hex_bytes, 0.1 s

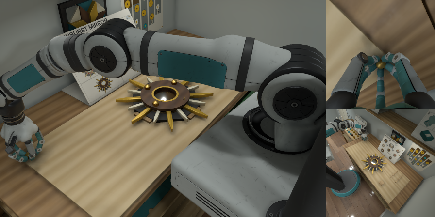R -440 716 659, 0 100 -1, -71 0 70, 20, tips 0 -17 146, 17 -6 146, 11 15 146, -11 15 146, -17 -5 146. Base. Camera 743, 0 62 78, 100 -1 0

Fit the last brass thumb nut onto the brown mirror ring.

800800800800800800F728008008008008008008008008008017F17FF800800800800800800
